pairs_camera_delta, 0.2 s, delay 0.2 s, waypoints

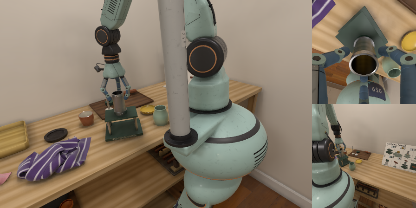R -168 -38 816, 6 90 44, 83 -29 47, 62, tips 0 -39 146, 34 20 147, -34 19 147. Base. Camera 1300, -7 -90 -44

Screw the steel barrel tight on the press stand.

position x=+0 y=-1 z=+0 rotation rx=-3.0 ry=-43.9 rz=-21.9 grip=+1 thumb thumb_x=+0 thumb_y=-1 thumb_z=+0 index index_x=+1 index_y=+1 index_z=+0 middle middle_x=-1 middle_y=+0 middle_z=+0 | base forward=+0 left=+0 turn_left=+0.0
